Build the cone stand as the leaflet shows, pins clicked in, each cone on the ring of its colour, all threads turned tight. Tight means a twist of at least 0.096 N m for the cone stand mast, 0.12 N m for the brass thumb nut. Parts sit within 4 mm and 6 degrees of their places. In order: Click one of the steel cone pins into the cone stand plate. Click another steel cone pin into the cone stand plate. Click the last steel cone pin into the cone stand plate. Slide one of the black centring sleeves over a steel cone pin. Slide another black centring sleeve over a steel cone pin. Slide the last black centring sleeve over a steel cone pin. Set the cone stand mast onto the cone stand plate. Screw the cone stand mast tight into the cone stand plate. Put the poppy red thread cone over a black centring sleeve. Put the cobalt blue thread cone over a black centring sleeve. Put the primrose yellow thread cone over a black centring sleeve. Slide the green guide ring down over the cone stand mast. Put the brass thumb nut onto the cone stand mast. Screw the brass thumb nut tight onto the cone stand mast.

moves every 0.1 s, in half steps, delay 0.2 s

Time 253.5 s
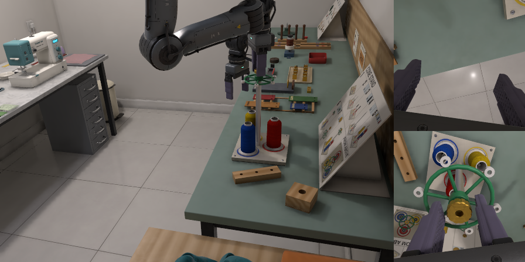C527 R546595536500600501476500597041e474556487 L533636592500600500434500425094e565521651

R500500500499494502500
R500500500500524500500
R500500500501554498500
R500500500500578500500
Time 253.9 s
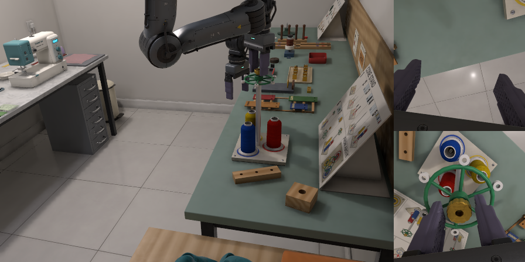C527 R546595536500600500448500586033e474556490 L533636592500600500434500425094e565521651

R500500500500598500500
R500500500500612500500e512504470
R500500500500616500500
R500500500500616500500
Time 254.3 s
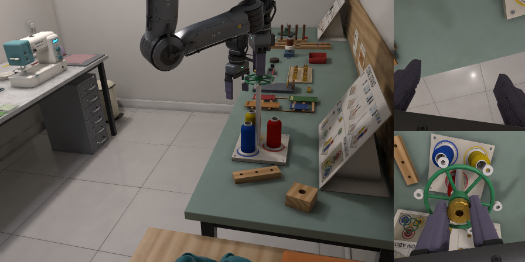C527 R546595536500600500502500600029e476557485 L533636592500600500434500425094e565521651

R500500500500616500500
R500500500500616500500e518502474
R500500500500616500500
R500500500500614500500
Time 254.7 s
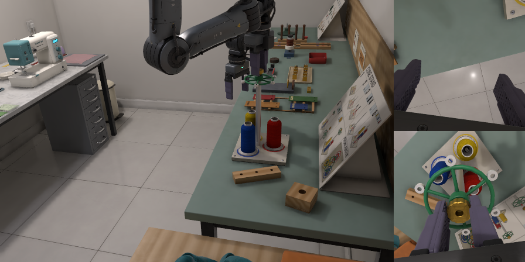C527 R546595536500600500579500562029e479557478 L533636592500600500434500425094e565521651

R500500500500604500500
R500500500500588500512
R500500500500564500500e511500491
R500500500500540500500
